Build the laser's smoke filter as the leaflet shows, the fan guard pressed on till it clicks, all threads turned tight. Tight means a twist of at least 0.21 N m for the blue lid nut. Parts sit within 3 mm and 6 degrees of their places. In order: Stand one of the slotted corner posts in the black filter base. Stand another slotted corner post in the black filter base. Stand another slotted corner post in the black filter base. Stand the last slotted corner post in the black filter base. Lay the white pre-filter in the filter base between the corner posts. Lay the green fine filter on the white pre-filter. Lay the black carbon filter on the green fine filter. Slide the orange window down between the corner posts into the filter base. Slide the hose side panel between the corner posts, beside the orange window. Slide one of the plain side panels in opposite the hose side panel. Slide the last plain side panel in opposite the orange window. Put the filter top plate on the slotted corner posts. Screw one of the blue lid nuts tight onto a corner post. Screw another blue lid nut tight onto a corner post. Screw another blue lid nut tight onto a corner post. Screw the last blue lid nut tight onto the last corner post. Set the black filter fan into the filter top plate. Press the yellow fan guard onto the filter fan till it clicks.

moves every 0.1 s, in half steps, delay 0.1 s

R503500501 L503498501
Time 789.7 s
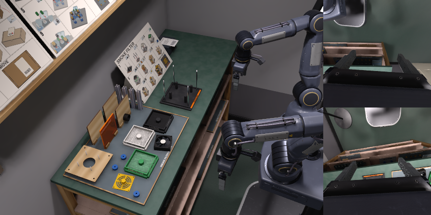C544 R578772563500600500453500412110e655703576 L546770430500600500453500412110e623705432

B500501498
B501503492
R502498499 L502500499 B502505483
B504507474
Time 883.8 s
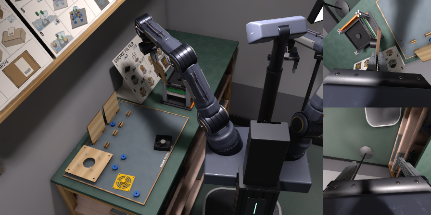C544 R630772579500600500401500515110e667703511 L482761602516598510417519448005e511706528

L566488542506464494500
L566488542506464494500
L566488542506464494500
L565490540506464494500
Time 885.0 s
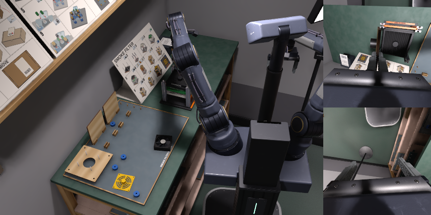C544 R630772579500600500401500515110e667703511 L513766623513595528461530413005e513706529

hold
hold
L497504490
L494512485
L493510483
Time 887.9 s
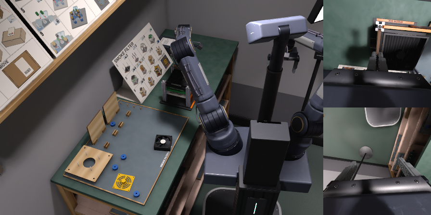C544 R630772579500600500401500515110e667703511 L516800630500600500460500408005e511716556

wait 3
L501496497500500500511
hold
hold
L502498499
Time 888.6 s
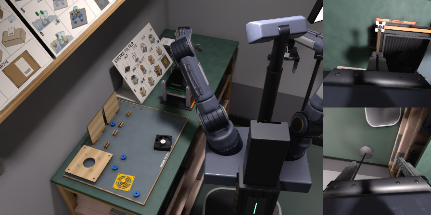C544 R630772579500600500401500515110e667703511 L516801630500600499460500408005e511716556

hold
hold
L498486496500502500500
L492464493502504499500
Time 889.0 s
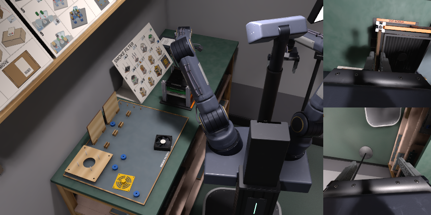C544 R630772579500600500401500515110e667703511 L516801630500600499460499408016e511716556

L473458483502512499500
L445474466500524500500
L425490456500534500503
L417496451500538500500
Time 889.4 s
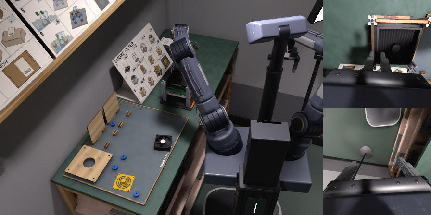C544 R630772579500600500401500515110e667703511 L508794626500600500449500414016e509714549

L415496450500538500500
L415494450498538501500
L413494451498540501503
L416494452500540500500
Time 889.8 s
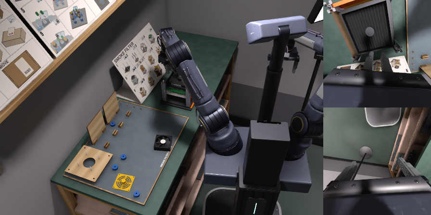C544 R630772579500600500401500515110e667703511 L490794616500600500427500432020e506712542

L416496452500538500500
L415496450501538502500
L416496452501538502500
L415494450500538500500
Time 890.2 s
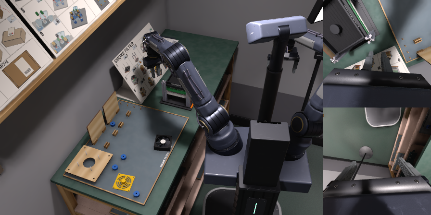C544 R630772579500600500401500515110e667703511 L469793606500600500409500458020e503712538

L416494452500538500503e476512490
L418496453500538500500
L417496451501538502500
L417494451501538502500
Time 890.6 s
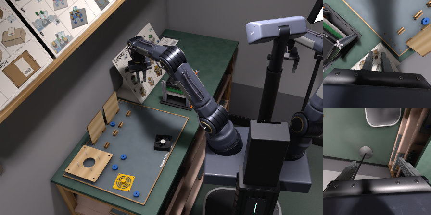C544 R630772579500600500401500515110e667703511 L453793597501600500402501481020e498715537

L415494450500540500500
L416496452500540500500
L416496454501538502500
L417494451499538503500
